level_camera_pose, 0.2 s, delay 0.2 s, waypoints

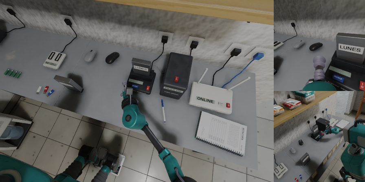R -95 527 254, -25 16 96, 96 -7 26, 40. Camera 725, -6 93 37, 100 7 0
R476632314475516596596493526040

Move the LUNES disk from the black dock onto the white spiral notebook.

R480637319502503600597525497040
